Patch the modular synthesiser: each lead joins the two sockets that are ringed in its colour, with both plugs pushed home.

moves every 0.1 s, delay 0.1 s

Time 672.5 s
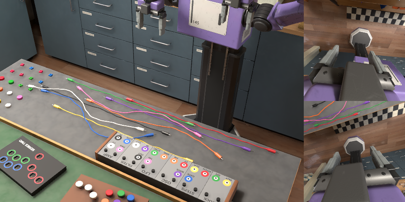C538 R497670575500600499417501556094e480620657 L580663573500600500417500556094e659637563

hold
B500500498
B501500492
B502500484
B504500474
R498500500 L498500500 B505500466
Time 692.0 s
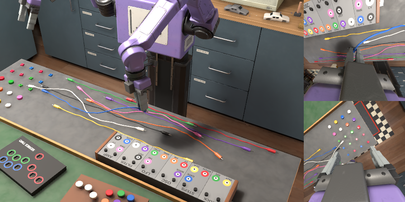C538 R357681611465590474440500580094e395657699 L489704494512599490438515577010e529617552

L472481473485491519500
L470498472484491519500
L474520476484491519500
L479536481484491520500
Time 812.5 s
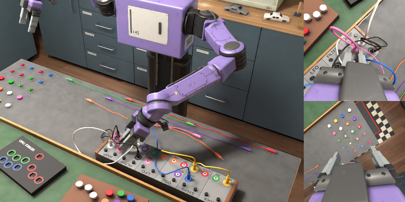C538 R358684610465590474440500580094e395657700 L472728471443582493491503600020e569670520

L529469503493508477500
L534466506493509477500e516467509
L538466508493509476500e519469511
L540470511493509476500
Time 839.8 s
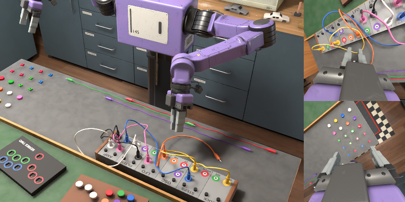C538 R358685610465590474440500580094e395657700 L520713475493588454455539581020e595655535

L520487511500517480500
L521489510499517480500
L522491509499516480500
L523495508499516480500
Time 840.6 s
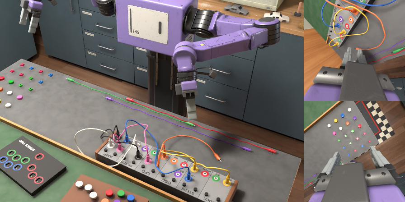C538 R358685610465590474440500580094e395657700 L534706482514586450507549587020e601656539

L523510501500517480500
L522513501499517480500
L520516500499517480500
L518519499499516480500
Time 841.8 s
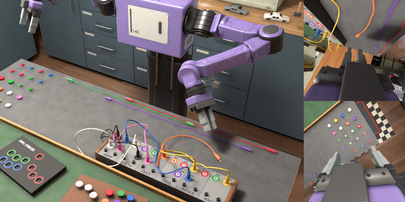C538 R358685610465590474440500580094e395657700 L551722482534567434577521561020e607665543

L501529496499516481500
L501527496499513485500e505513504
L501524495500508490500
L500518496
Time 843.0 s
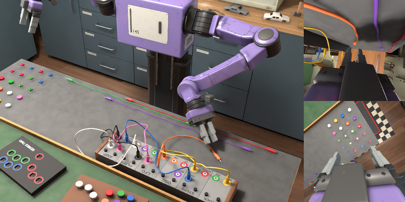C538 R358685610465590474440500580094e395657700 L553734479535557426590500543020e603667539

L512519472
L508519482
L504517490
L501513495
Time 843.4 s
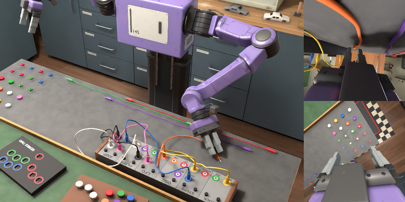C538 R358685610465590474440500580094e395657700 L557740471537558427589500545020e601666537

hold
hold
L499503498500500500480
hold
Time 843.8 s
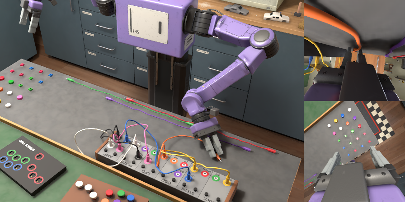C538 R358685610465590474440500580094e395657700 L557741471537558427589500545020e600666536

hold
L500503499
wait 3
L500493498501495506500
L501484498501489512500
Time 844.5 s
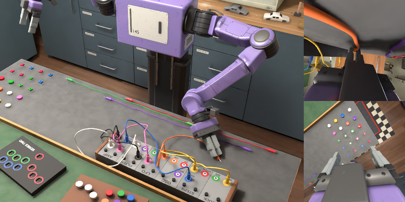C538 R358685610465590474440500580094e395657700 L557741471537557427589500545010e600666536

L500474497501485517500
L499470498500483519500
L498469498500483519500
L497469498501483519500
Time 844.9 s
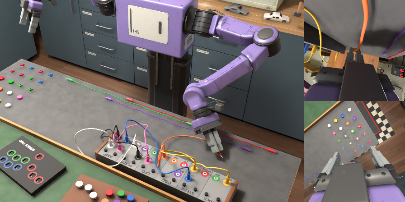C538 R358685610465590474440500580094e395657700 L557735471537564432582513556010e603666539

L495470497501483519500
L494470496501483519500
L492471496501483519500
L491471495501483519500
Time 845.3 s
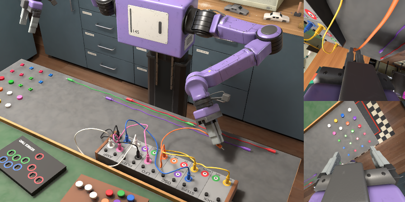C538 R358685610465590474440500580094e395657700 L556724470534572439565529570010e605665542

L488471495501483519500
L487472494501483519500
L485473494501483519500
L483475493501483519500
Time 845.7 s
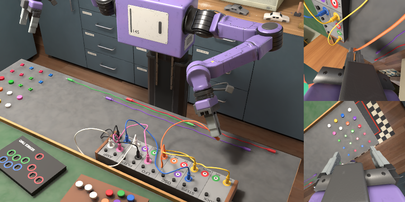C538 R358685610465590474440500580094e395657700 L553714469529579446543540581010e605662542

L481476493501483519500
L479477492501483519500
L477478491501483519500
L476480490501484519500
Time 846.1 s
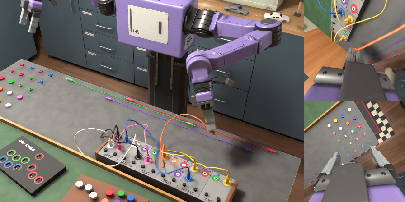C538 R358685610465590474440500580094e395657700 L548706468522584451518546587010e602657540

L475482490501483519500e498495500
L473484490501484520500
L472487489501483519500
L470489488500483519500
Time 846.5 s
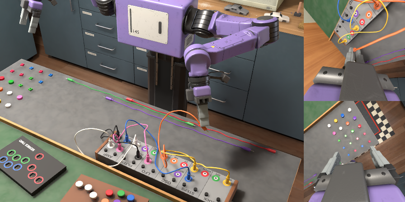C538 R358685610465590474440500580094e395657700 L540699465512588455491546588010e598653538

L468494488500483519500
L467500488500483520500
L469509488501484520500
L472517489501484520500
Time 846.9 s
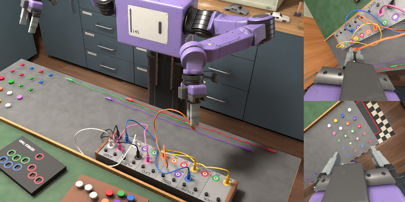C538 R358685610465590474440500580094e395657700 L530696462501590456465542584010e593650535

L477525491501483519500
L481530493501483519500
L485534494501483519500
L488535495500483520500
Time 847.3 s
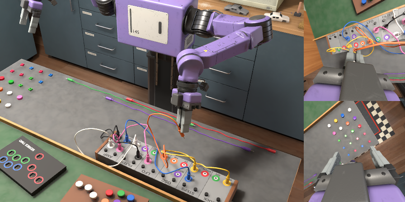C538 R358685610465590474440500580094e395657700 L522702460490589456442531576010e590651533

L491536496500484520500
L493536497500483520500e523521510
L495537498501484519500e522522510
L496535498501484518500
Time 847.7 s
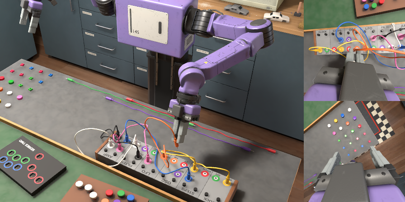C538 R358685610465590474440500580094e395657700 L519713459480586453424516563010e593655533

L497530498501488514500
L498524499501492510500
L499515499500496505500
hold
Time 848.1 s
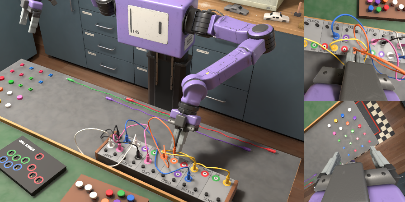C538 R358685610465590474440500580094e395657700 L518723459472582450414502551010e595660533

L499504498
hold
hold
hold
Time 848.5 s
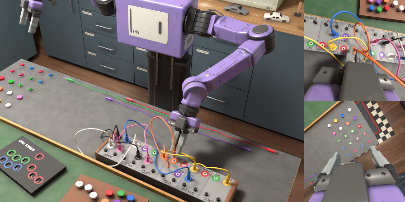C538 R358685610465590474440500580094e395657700 L518724459471581449413500549010e595661533

L500503498501500500500
L500505498
L500507498
L500508498
L500508498
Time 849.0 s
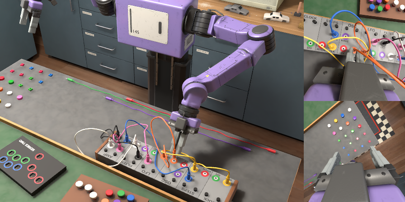C538 R358685610465590474440500580094e395657700 L518725459471582450413500549010e595661533

L500509498
L500509498
L500509498
L500509498
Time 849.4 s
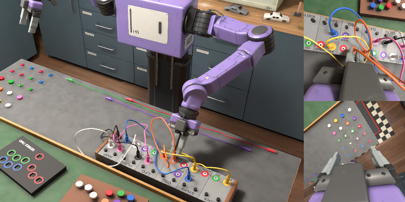C538 R358685610465590474440500580094e395657700 L518727459471582450413500549010e595661533

L500510498
L501511498
L501512498
L501513499
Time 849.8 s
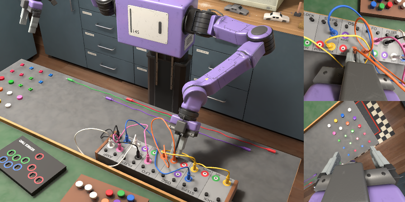C538 R358685610465590474440500580094e395657700 L518729459471581449413500549010e595662533

L501514499
L502514499
L502516499
L503519499
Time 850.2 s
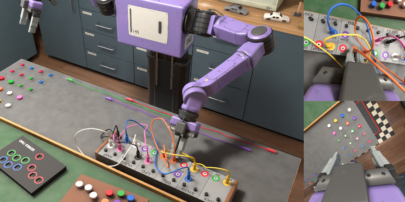C538 R358685611465590474440500580094e395657700 L518730459471580448413500550010e595662533

L503521499
L503523499
L503526499
L504528499
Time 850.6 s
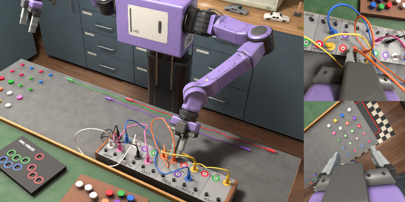C538 R358685611465590473440501580094e395657700 L518730459470579447413500550010e595662533

L504531500
R500502493 L499505494501500500500
hold
hold
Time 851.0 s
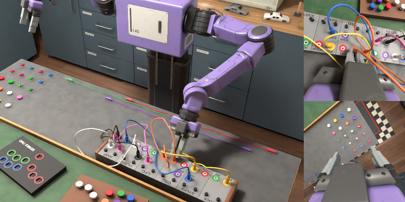C538 R358685612465590473440501580094e395657700 L518730459469578446413500550010e596663533

hold
hold
hold
L500503496
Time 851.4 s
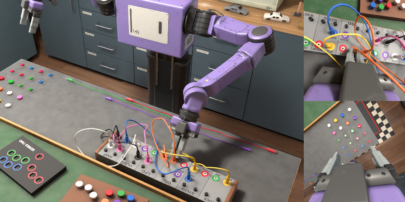C538 R359685611465590474440500580094e395657700 L518730459469579447413500550010e595662533

L500501498
hold
hold
hold
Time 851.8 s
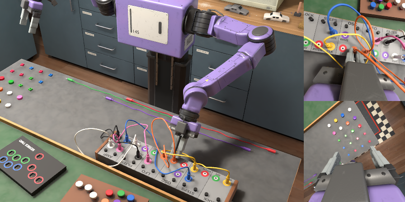C538 R358685610465590474440500580094e395657700 L518730459470579447413500550010e596662533

L499500498500500500510
hold
hold
hold
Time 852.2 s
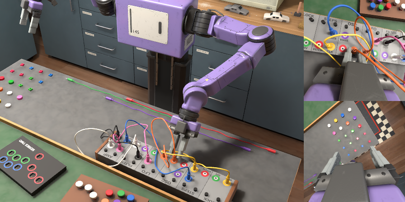C538 R358685610465590474440500580094e395657700 L518729459469579447413500550020e596662533

L500502499501499500500
L502495504507495501500
L504486511513491503500
L506475522518487505500
L505467532521486506500
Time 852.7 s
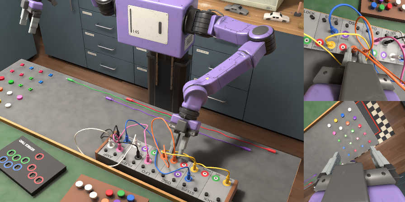C538 R358685610465590474440500580094e395657700 L518727460471582450411496546020e596661534

L501464540522486506500
L496465545522486505500
L489470549522486505500
L484475551522485505500
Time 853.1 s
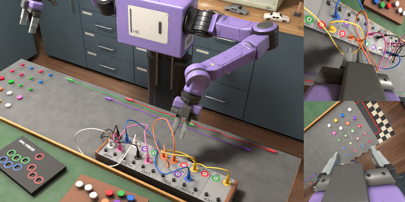C538 R359685610465590474440500580094e395657700 L519716472471589465406481529020e600659537

L478480552523485505500e508496508
L474485553523485505500
L470490552523485505500
L467494551522485505500
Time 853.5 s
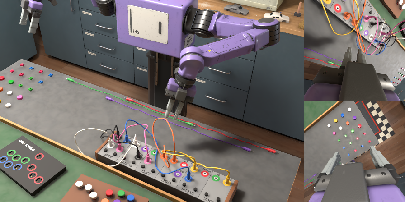C538 R358685610465590474440500580094e395657700 L513708489470594482405471507020e600655538

L465497550522485505500
L463500549522485506500
L462502548523485506500
L461504547523485506500e493494497
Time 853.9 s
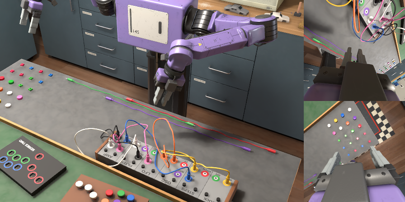C538 R358685610465590474440500580094e395657700 L503706505466594499407466484020e596651537

R499500498 L460506546523486506500e492496496
L459508545522485506500e491497495
L459510544522485506500e491498495
L460512544522485506500e489500494
